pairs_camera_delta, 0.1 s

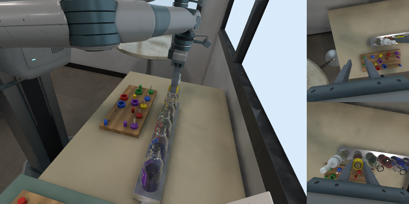R 87 -63 710, -10 81 58, -24 55 -80, 40. L 106 -297 854, -10 81 58, -24 55 -80, 50. Base. Camera 559, 9 -81 -59

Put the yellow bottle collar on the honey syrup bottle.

R: position x=-1 y=+2 z=+2 rotation rx=+0.0 ry=+0.2 rz=-0.3 grip=+15 | L: position x=+0 y=+0 z=+0 | base forward=+0 left=+0 turn_left=+0.0
